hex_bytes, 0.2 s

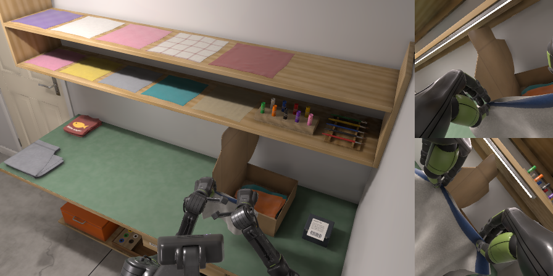R 160 1057 1022, 24 85 46, 3 -48 88, 0, tips 18 45 122, 21 61 125, 4 57 124, -12 55 122, -27 56 109. L 28 1052 1087, 25 85 47, -5 49 -87, 1, tips 14 -43 122, 21 -58 124, 4 -59 124, -13 -55 121, -28 -57 109. Base. Camera 1384, 0 58 82, 100 0 0

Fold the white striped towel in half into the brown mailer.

800800800800800800FFF800800800800800800800800800800800800800800800800800800800800800FFF800800800800800800800800800800800800800800800800639801
